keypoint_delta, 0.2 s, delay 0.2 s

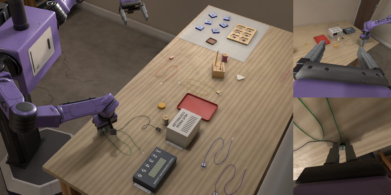R -145 1257 1099, -14 97 18, -82 -1 -58, 22. L -14 964 1554, 31 29 -90, -95 3 -31, 94. Base. Camera 1275, 3 69 72, 100 -4 0

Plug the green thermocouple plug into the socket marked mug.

R501503500 L500500500 B500500500
